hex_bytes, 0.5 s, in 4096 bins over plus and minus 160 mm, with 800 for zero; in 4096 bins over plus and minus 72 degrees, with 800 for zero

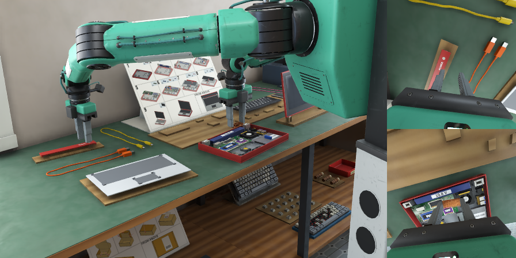R 129 517 1510, 2 100 -1, 79 -1 62, 43. L -375 526 1426, 1 100 0, 71 0 -71, 35. Base. Camera 582, -1 34 94, 100 3 0

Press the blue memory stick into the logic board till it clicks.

7415AA8CB803815739B0A6016148167FE7FE932AE8800800800
